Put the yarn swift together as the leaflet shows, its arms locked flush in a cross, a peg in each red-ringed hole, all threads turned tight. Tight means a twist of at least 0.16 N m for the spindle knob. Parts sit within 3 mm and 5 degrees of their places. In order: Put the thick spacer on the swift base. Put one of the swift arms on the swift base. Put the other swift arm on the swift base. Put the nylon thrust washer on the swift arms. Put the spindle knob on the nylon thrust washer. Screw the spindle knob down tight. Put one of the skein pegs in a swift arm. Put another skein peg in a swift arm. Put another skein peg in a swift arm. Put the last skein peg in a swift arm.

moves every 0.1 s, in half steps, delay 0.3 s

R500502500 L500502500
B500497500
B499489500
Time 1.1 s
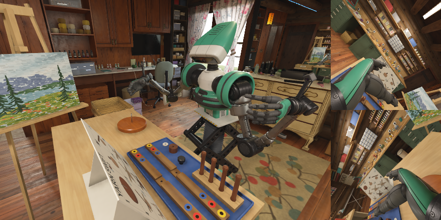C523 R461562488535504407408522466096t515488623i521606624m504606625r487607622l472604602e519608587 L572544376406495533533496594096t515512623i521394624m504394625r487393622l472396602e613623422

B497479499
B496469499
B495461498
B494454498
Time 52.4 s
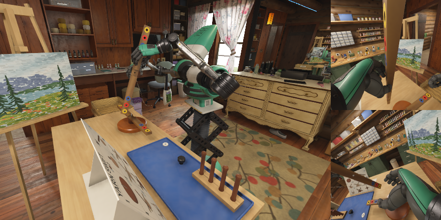C523 R452549526533542416407500464056t515512624i521582626m504582625r488583622l473585609e489565648 L465523479450576543585534540029t513474624i522430625m504432626r488437622l473435609e568544424

L484528564534510487500e466508509
L483526558534508485500e470504509
L483522552532504487500t505474491i499519494
L487518540524504489500
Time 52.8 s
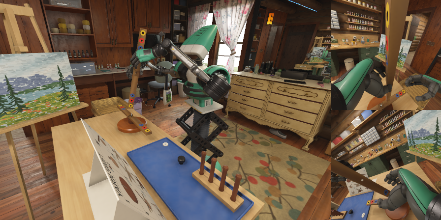C523 R452549526533542416407500464056t515512624i521582626m504582625r488583622l473585609e489565648 L462528496460565565591517538029t514474624i521430626m504432626r488437622l473435609e560547426

L491512526516502492500t505475492i499518494m500509496
L494504512510500496500
L500502504t505473491i499519494
hold
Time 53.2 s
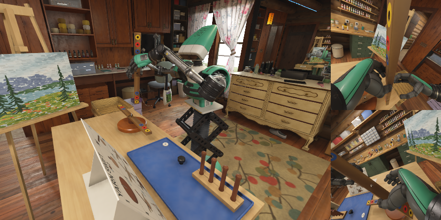C523 R451549526533542416407500464056t515512624i521582626m504582625r488583622l473585609e489565648 L459531506468555577593502536029t514475624i521430626m504432625r488437622l473435609e554549428

hold
R502502498508502502500t500503500i500498500m500497500r500497500l500497500
R504502496516506506500t500504500m500499500
R506502492524508507500t500512499i500495499m500497499
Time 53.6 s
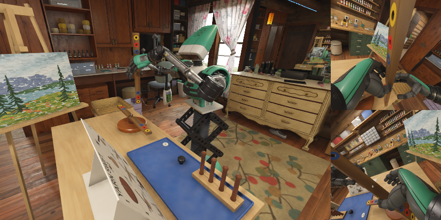C523 R452549526533542416407500464056t515512624i521582626m504582625r488583622l473585609e489565648 L459532507469552580593499536029t515475624i521430626m504432625r488437622l473435609e553549428

R508502492528510507500t500502500i500499500m500499500
R508502490530510509500t500498500i500499500
R508506488530510509500i500501500
R508514482522508507500
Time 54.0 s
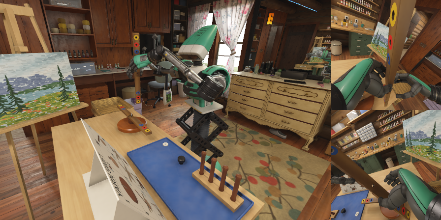C523 R452550525528554421405501468045t515519624i521579625m504580625r488580622l473582609e486564646 L459532507469552580593499536029t515475624i521430626m504432625r488437622l473435609e553549428

R509524476512504504500
R509524478
R506518484
R504510492
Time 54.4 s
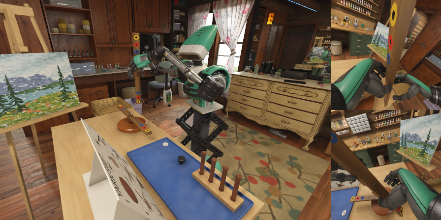C523 R453552522520569430403501474050t515515624i521579625m504579625r488580622l473582609e480561638 L459532507469552580593499536029t515475624i521430626m504432625r488437622l473435609e553549428

hold
hold
hold
Rt500506500i500495500m500494500r500494500l500495500
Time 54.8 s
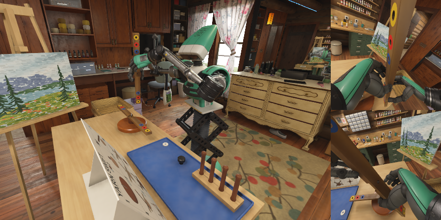C523 R454555519520570431403502474050t515514624i521579625m504579625r488580622l473582609e478562635 L459532507469552580593499536029t515475624i521430626m504432625r488437622l473435609e553549428

Rt500511500i500489500m500489500r500489500l500489500
Rt500512500i500488500m500488500r500488500l500488500
Rt500510500i500490500m500495500r500495500l500491500
Rt500499500i500501500r500495500l500495500
Rt501510497i500496498m500497498
Rt502522494i500489497m500493498
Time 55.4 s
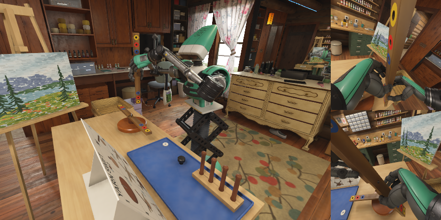C523 R454555519520570431403502474033t515522624i521571625m504571626r488571622l473572609e478562635 L459532507469552580593499536029t515475624i521430626m504432625r488437622l473435609e553549428

Rt503530490i499484496m500491497
Rr500499500
Rt503530490i499483495m500489496r500495498l500498500
Rt503529490
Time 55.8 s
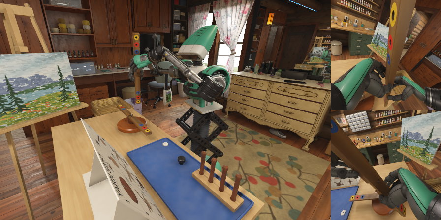C523 R454555519520570431403502474031t515524624i521570625m504570625r488566622l473567609e478562635 L459532507469552580593499536029t515475624i521430626m503432625r488437622l473435609e553549428

hold
Rm501489497
Lt503486497i500510498m500505499
Lt501500500i500501500m500501500
Lt500501500i500499500m500499500r500499500l500499500
Lt500501500i500499500m500498500r500498500l500498500
Lt500502500i500498500m500497500r500497500l500497500
Lt500503500i500498500m500496500r500496500l500496500
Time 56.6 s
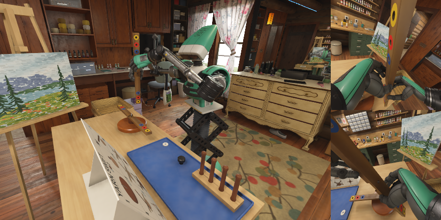C523 R454555519520570431404501474030t515524624i521569625m504569626r487565621l473566609e478562635 L459531507469552580593499536031t515476624i521429626m503432625r488437622l473435609e553549428

Lt500509500i500492499m500491500r500487500l500488500
Lt500510500i500489499m500490500l500487500
Lt500507500i500493499r500489500l500489500
Rt501530490r501497500 Li500499500m501497500r500494500l500494500
Lr500496500
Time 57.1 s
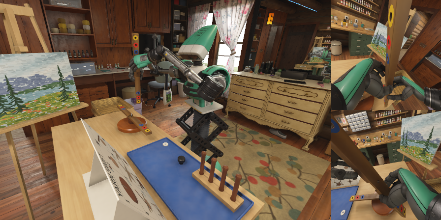C523 R454556519520570431403502474030t515524624i521569625m504569626r487565621l473566609e478562635 L459531507469552580593499536039t515480624i521424626m503427625r488431622l473429610e553549428

Li500502500
L502498494
Rt502529490r500495499 L508490484
L513480468
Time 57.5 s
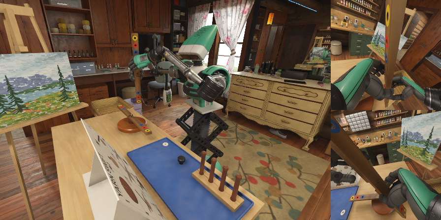C523 R454556519520570431403502474030t515524624i521569625m504569626r488565622l473566609e478562635 L459531507469552580593499536053t515487624i521419625m504419625r488420622l473418610e553549428

L521472451
L521470449
L517474460
L511484476
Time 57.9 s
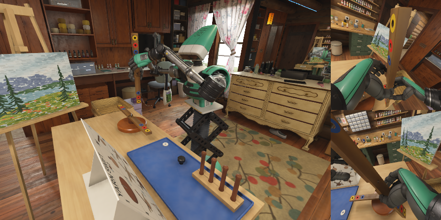C523 R454556519520570431403502474030t515524624i520569625m504569626r488565622l473566609e478562635 L460529504469552580593499536052t515487624i521419625m504419625r488419622l473417610e555549427

hold
hold
hold
hold
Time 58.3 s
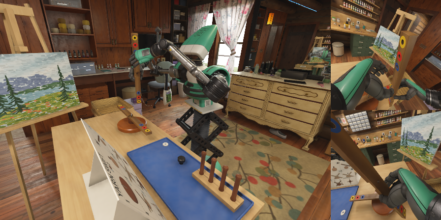C523 R454555519520570431403502474030t515524624i520569625m504569626r487565622l473566609e478562635 L463523495469552580593499536052t515487624i521419625m504419625r488419622l473417610e559549426

Lt500501500i500499500m500501500
Lt500506501i499493501m500510497r500506498l500501500
Lt500515501i497484501m501529479r500523488l502517498
Lt500521500i495482500m501535460r502539465l505535484
Lt500519498i495483498m501524456r502533451l506540463
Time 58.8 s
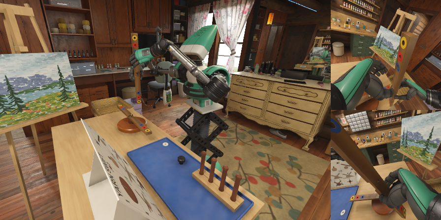C523 R454555519520570431403502474030t515524624i520569625m504569626r487565622l473566609e478562635 L463523495469552580593499536053t515487624i521419625m504420625r488419622l473417610e560549426

Rt501529490i500484496r500495498 Li498490498m500509471r502516459l503525454
Li499495499m501501489r501502478
Lm501500496
Ll501500496
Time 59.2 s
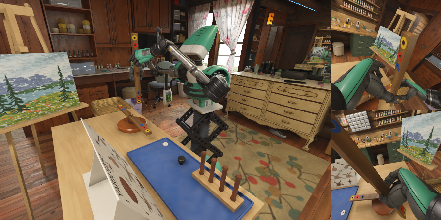C523 R454555519520570431403502474030t515524624i520569625m504569626r487565622l473566609e478562635 L463523495469552580593499536065t515507624i517399625m505455587r489458588l477453593e560549426

R500500502500498502500t500528491 L504502492498502500500t500495501i499505501
R498496506500494508500 L511500476492504500500t500490501i499510501
R494494508498488514500 L521516461486508502500t500487501i499512501
R492496508498482520500t500527492i500485496m500491497r501496499 L531544453480514502500t500489499
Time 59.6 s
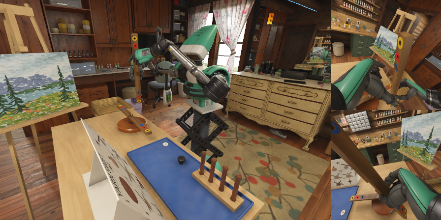C523 R454555519520570431404502474030t515524624i521569625m504569626r487565622l473566609e478562635 L464523495470552580593499536071t515512623i516396624m506456575r490460567l479461560e560549426

R490506500499478526500t500526492 L533572451476518501500t500489493i500509491
R490514492499478528500i500486496e506502508 L533584451474520501500t500488486i500510487e554518489
R492522486501478530500 L531592455474520501500t501489484i501511483
R494524482503476530500 L533592459474518501500t501491488i502510489
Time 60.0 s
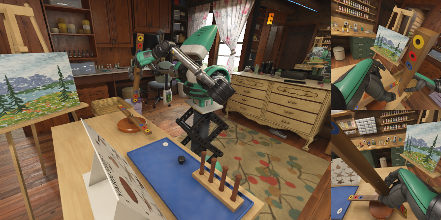C523 R453555520518572433407490464030t515524624i521569625m504569626r487565622l473566609e480562637 L468529486475561575596504529050t515497624i515409626m506456574r490460566l479461560e565551424

R494528480503476528500 L533594461472518499500t500497498i501502499r500500499
R493528478505476528500 L533592459472520499500t500492498i501506499m500500497r500500497l500500498
R493530478507476528500 L533592457472520501500t500498499i500501499m499500500r499500500l500500499
R493528476509474526500 L533592455472520501500i500501497r500500501
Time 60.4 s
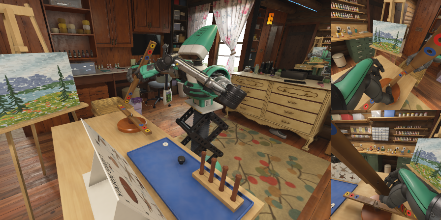C523 R451559517514576437419472448030t514523624i521569625m504569626r488565622l473566609e480564638 L475549477484574565599509514028t516484607i516424608m506456574r490460566l479461560e577556422

R493530476509474526500 L535590455472520501500t500500499i500502499m500500501l500500501
R493532476509476526500 L537590455472520501500i500500499
R493532476511476526500 L539588453472518501500
R493532476511474526500 L539586451472518501500i500499500
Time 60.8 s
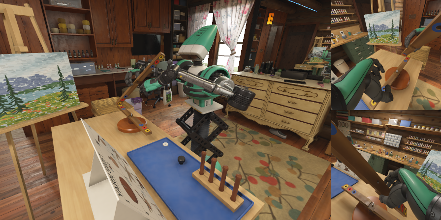C523 R449565513509582444437461433030t514523624i521568625m504569626r488565622l473566609e479567635 L482568467492586551599511498025t516481607i516426608m506456574r490460566l479461559e588558422

R491532476511474528500 L539586449472520501500
R489532474511476526500 L539586449474520501500
R489532474511476526500 L539586447472518501500
R491532474509474526500 L541586449472518501500
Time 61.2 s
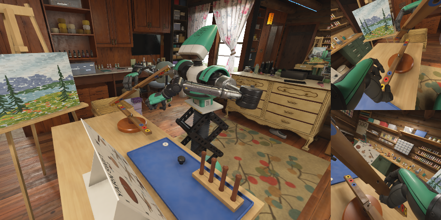C523 R447572508502587451459456420030t514523624i521568625m504569626r488565622l473566609e476569629 L490587456497594534598510482023t516480606i516426607m506456574r490460566l479461560e597557423

R491532476509474526500 L539586455472518501500
R489530476511476526500t502526492i499487496 L533588461474518501500
R487530476511476526500 L523580471478516499500
R489530474511474526500 L514562484484512500500
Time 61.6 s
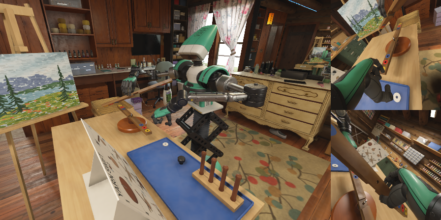C523 R444579502494590458483457411030t514523624i521568625m504569626r488565622l473566609e474571622 L499605444499599515594506467023t516480606i516426608m506456574r490460566l479461560e604555425

R489530476511474526500 L506538494490506500500
R489528478511474526500e491492464
R489528478513474524500
R489528478515474524500t502527491
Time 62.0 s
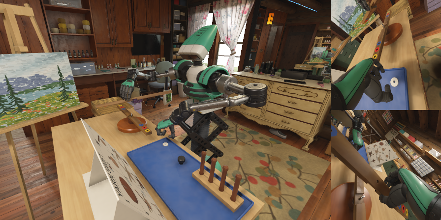C523 R441586497483591463508464407030t515523624i521569625m504569626r488565622l473566609e472572615 L503620439500600501590501457023t516480606i517426608m506456574r490460566l479461560e605555426

R492532480517474522500
R494532484516474520500
R496532488516472518500t501528491i500485496
R498532492516472516500
